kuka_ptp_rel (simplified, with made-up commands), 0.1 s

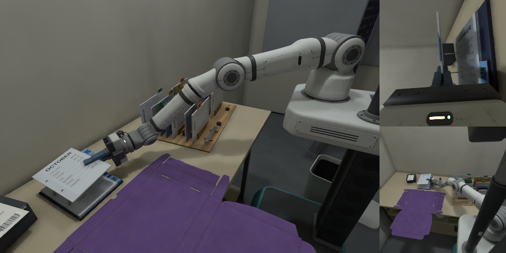R joints -38 92 39 135 43 -61, 697 640 93, 39 91 -12, 1 -13 -99, 3. Torso joints 596. Base. Camera 125 904 535, 46 -73 -51, -86 -51 -3

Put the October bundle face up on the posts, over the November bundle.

PTP_REL {A1 -0.03, A2 0.07, A3 -0.06, A4 0.04, A5 -0.01, A6 -0.03}
GRIP(0.5)
